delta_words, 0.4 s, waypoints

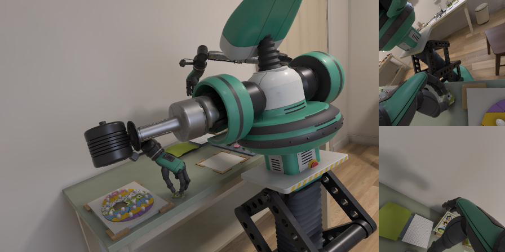R -11 232 1334, 0 100 0, -51 0 86, 96, tips 15 -12 123, 21 106 124, 4 106 125, -13 107 122, -28 104 102. L -126 477 846, 0 100 -1, -94 0 33, 16, tips 15 -31 124, 24 -63 126, 7 -63 125, -10 -40 66, -21 -39 59. Base. Camera 1354, -5 28 96, 99 17 0

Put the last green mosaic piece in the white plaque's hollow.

R right 0 L down 5 tipaway 0 close 6t500496500i500504500m500504500r500500500l500500500 B500500500
